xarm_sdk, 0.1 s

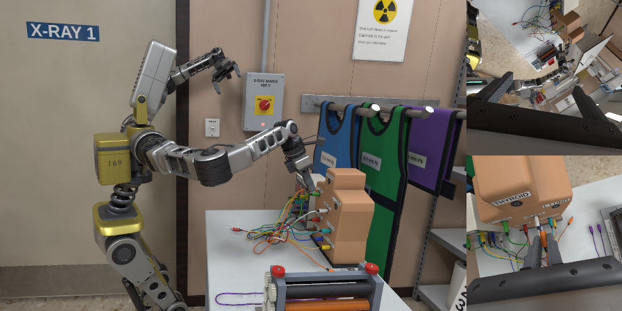R 477 -489 1073, 44 -19 -88, -41 -91 0, 11. L 438 46 1391, -10 -78 -62, 51 -58 64, 110. Base. Camera -197 -1172 1385, 47 85 -23, 88 -48 4
right.set_servo_cartesian([476.7, -488.9, 1072.6, -179.7, -28.7, -24.4])
right.set_gripper_position(89)
left.set_servo_cartesian([437.7, 45.9, 1391.3, 134.3, 27.3, 16.5])
left.set_gripper_position(850)
base.move(0.0, 0.0, 0.0)

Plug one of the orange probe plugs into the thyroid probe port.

right.set_servo_cartesian([505.9, -476.5, 1093.6, -179.7, -28.9, -22.4])
right.set_gripper_position(4)
left.set_servo_cartesian([437.8, 45.7, 1391.2, 134.2, 27.3, 16.5])
